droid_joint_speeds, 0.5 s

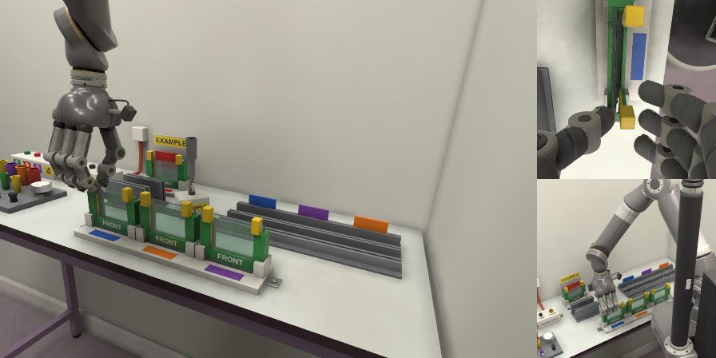R joints -21 31 26 118 -29 44 -149, 380 314 120, -8 -2 -100, -96 -28 8, 23, tips 0 -24 176, 30 20 178, 0 22 179, -30 20 177. Torso joints 820. Camera 120 -325 328, 76 58 -30, 62 -78 7

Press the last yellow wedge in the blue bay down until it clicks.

[-0.01, 0.00, 0.00, 0.00, 0.00, 0.00, 0.00, 0.86, 0.000, 0.002, -0.001, 0.000, 0.000, 0.000, 0.000, -0.001, -0.002, 0.000, 0.000, 0.000, 0.000]
